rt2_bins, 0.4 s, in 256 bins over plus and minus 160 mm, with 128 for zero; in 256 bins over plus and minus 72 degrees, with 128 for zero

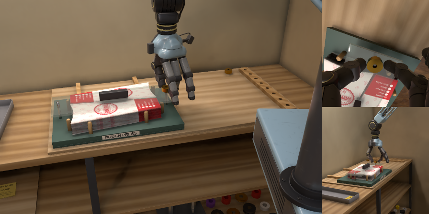R 568 426 104, 0 0 -100, -83 -56 0, 32, tips 0 -30 176, 30 95 176, 0 26 178, -30 96 176. Camera -432 396 582, 87 4 -49, 4 -100 -1

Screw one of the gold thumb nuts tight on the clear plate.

0 127 129 128 128 127 147 195 128 128 128 128 143 120 128 128 128 128 144 119
